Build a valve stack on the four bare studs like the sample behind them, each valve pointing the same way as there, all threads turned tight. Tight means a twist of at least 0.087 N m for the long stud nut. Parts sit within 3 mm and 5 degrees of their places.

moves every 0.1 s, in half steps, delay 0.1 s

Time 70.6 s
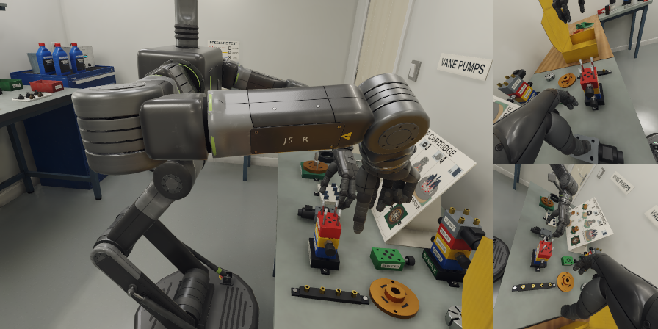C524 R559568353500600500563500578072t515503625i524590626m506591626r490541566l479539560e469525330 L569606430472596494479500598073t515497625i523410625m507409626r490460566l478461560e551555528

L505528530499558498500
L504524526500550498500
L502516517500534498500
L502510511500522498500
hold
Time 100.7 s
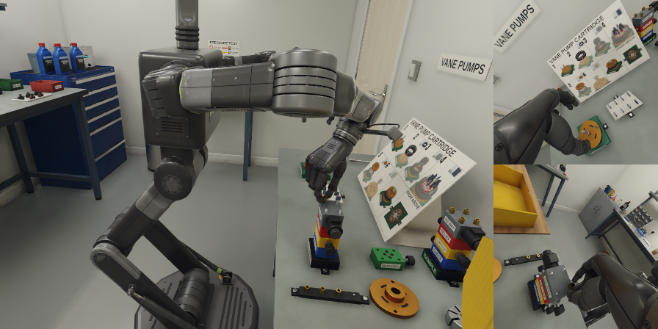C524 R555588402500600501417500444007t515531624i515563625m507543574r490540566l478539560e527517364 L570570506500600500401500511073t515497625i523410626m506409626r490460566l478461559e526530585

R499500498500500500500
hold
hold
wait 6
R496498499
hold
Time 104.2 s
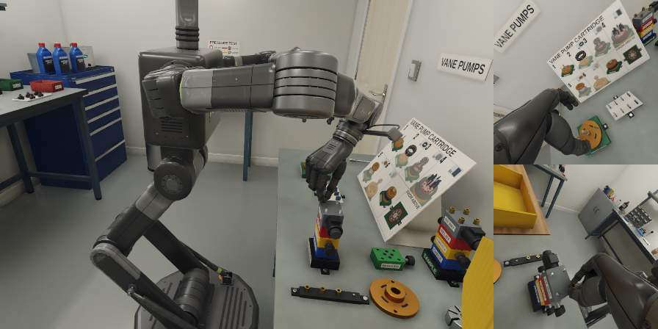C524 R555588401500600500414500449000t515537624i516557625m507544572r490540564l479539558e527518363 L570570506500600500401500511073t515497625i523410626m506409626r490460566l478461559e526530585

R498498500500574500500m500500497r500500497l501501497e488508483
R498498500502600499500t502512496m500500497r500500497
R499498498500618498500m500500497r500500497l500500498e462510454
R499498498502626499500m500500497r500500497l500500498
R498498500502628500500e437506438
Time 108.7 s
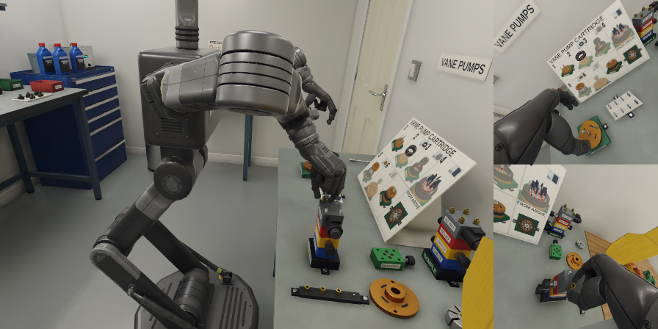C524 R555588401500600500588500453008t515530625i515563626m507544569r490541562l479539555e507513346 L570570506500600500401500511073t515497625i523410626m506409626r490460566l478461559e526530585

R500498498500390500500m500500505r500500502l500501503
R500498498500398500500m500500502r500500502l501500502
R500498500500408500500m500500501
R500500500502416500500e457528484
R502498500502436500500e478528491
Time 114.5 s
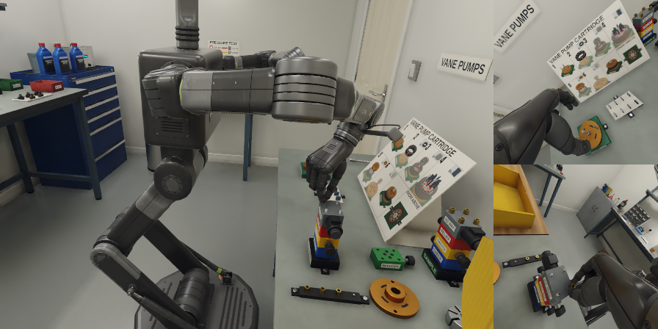C524 R555588401500600500413500450000t515537624i516557625m506544571r490540564l479539557e527520363 L571570506500600500401500511073t515497625i523410626m506409626r490460566l478461559e526529585

R498496500500596498500t502512496m500500497l501501498e478506472
R496496499500614498500t503512496m500500497r500500497l500500498
R499498498502626500500e453510446
R499498498502628500500m500500497r500500497l500500498
R499498498500628498500e425504433 Le500498502
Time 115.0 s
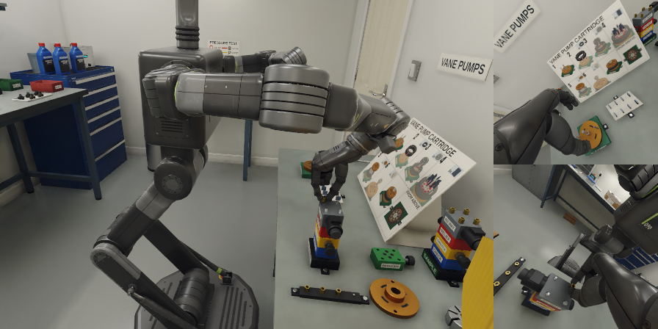C524 R555588401500600500407500536000t514537624i516557625m506544567r491540559l479539553e518522352 L571570506500600500401500511073t515497625i523410626m506409626r490460566l478461559e526529585

R496498499500628498500m500500497r499501498l500501499
R496498499500628498500e403500434
R499498498502628499500
R499498498500626498500t504512496m500501499r500501499l500501499
R497498497500620498500e405496459
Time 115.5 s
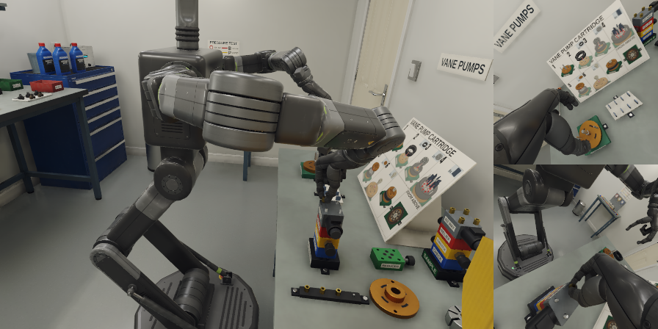C524 R555588401499600499486500599000t514537624i516557626m506544564r490541557l479540552e496523338 L570570506500600500401500511073t515497625i523410626m506409626r490460566l478461559e526529585

R496498499500606498500
R498498500501590496500t504510497r500501499
R498498500500580498500
R496498501500578498500e465506490
R496498501498578500500e478522491
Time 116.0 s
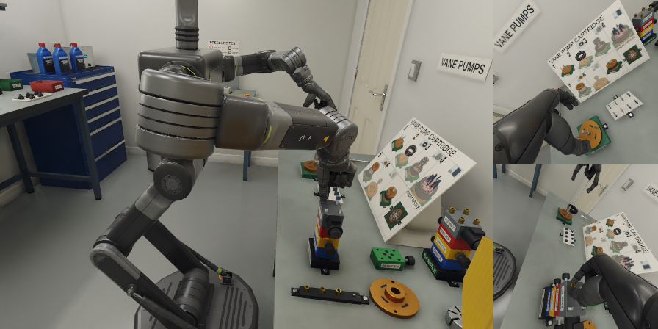C524 R555588401499600500562500578000t516538624i516558626m506545563r490542556l478541551e482522333 L570570505500600500401500511073t515497625i523410626m506409626r490460566l478461559e526529585

R496498501498578500500e491532494
R498498501499580498500 Le500508502
R498498501499584498500
R498498501499588498500
R498498501498598500500
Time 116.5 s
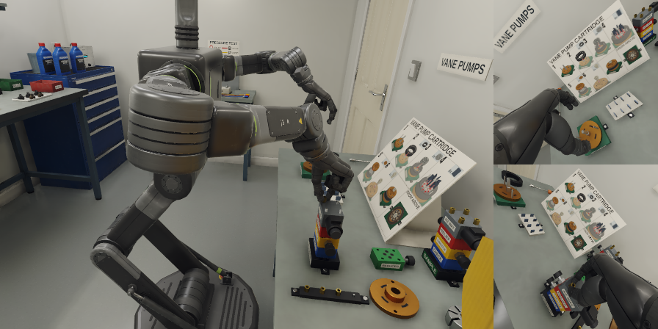C524 R555588401499600501597500523000t516538624i516558626m506545563r490542556l478541551e485526333 L570569505500600500401500511073t515497625i523410626m506409626r490460566l478461559e526530585

R498498501498608500500
R498498501498618500500
R500496502496626499500e633490573
R500496502496628499500e628486586
R500498502496628501500e609456594
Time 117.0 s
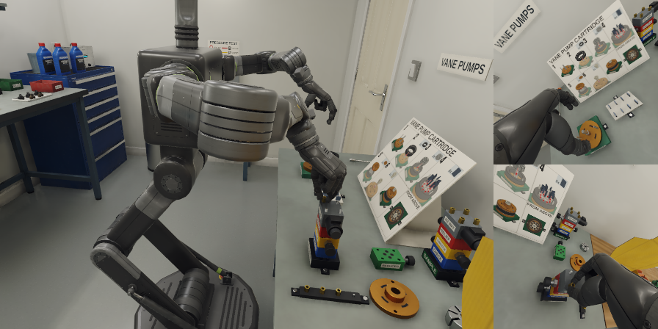C524 R554588401500600501576501435000t517537624i516557626m506545563r490542556l478541551e511524346 L570570505500600500401500511073t515497625i523410626m506409626r490460566l478461559e526530585

R498496501498622500500t501511496i502488496l500501500e586430595
R498496500496608499500e562432578
R498494500498580500500e538450558
R498498500498544501500
R498496500
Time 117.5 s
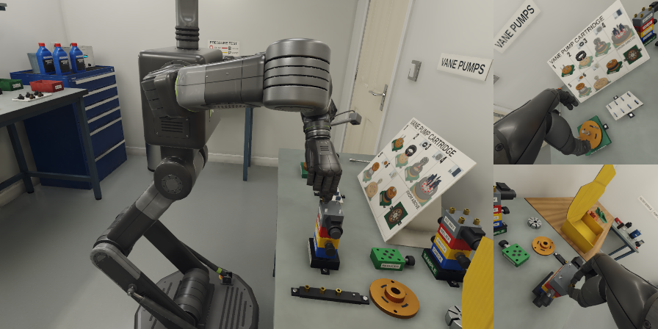C524 R554588401500600500501500400000t516537624i517557626m506545563r490543556l478542551e524512362 L571570506500600500401500511073t515497625i523410626m506409626r490460566l478461559e526530585

hold
hold
R498496500t501507498i500493498
R498494500t500501500i500499500
R498494500500490498500t500499500i500501500
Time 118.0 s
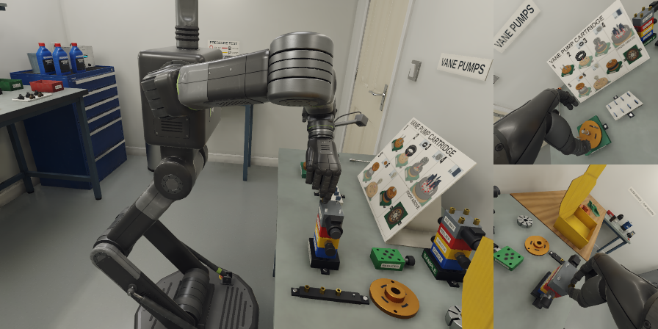C524 R554588401500600500498499400000t515536625i517557626m506545563r490543556l478542551e524512362 L570570506500600500401500511073t515497625i523410626m506409626r490460566l478461559e526530585

R498496500500478498500t500499500i500501500
R499496498500454500500t500498500i500502500
R499498498500432500500t500497500i500502500e470486470
R499498498500404500500t500496500i499504500m500499503r500499502l500499502
R496498499500384500500m500498504r500499504l500499503e429492436
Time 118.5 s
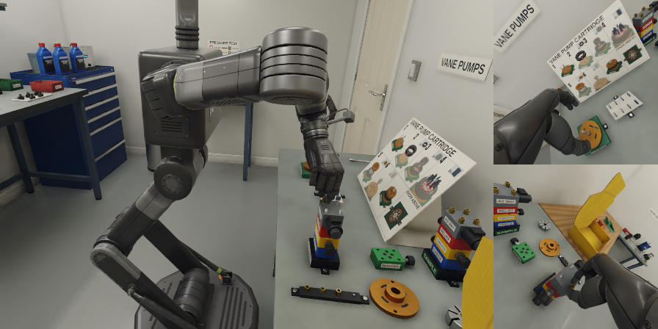C524 R555588401500600500531500405005t515533625i517560626m506545563r490543556l478542551e521511359 L571570506500600500401500511073t515497625i523410626m506409626r490460566l478461559e526530585

R496498499500372500500m500499507r500497505l501498505
R496498499500372500500r500499506l500499503e385516411
R499498498500378500500m500500503l501498504
R499498498500382500500i499500499m500500502r500501503
R500498500500394500500m500500502r500500502l501499503e402530452
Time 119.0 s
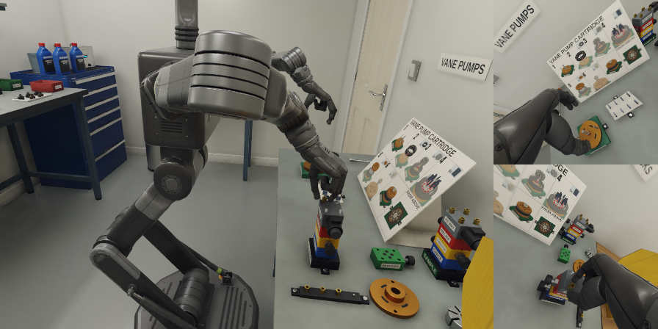C524 R554588401499600500599501487007t515531625i516563626m507543571r490541564l479539558e494515338 L570569505500600500401500511073t515497625i523410626m506409626r490460566l478461559e526530585

R500498500500406500500m500500502r500500502
R500500500500414500500m500500502
R500500500502418500500m500500502
R502498500502422500500e485512494
R502496499500426498500e493522494
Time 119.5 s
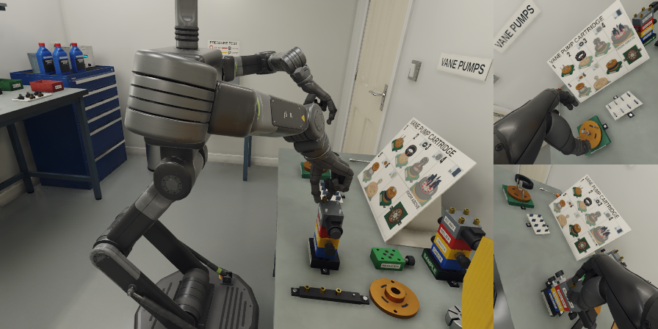C524 R554588401499600500583501555008t515531625i515563625m507543574r490541566l479539559e482518334 L570569505500600500401500511073t515497625i523410626m506409626r490460566l478461559e526530585

R502498500500426498500e503534495
R500500500500420500500e519544498
R500500502500416500500e536542504
R498500501500408500500
R498498501500394500500
